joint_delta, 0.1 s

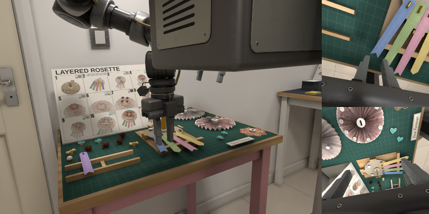R joints 98 44 -96 118 -69 10 75, 466 -198 203, -1 31 -95, -100 -3 0, 110. L joints 90 2 -117 127 -68 -16 38, 322 70 61, 0 0 -100, 10 -99 0, 27. Torso joints 764. Base. Camera -167 301 279, 89 -41 -22, -43 -90 -5

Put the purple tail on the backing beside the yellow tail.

R501499500501500500502500 L497609471567502458434500 B500500500
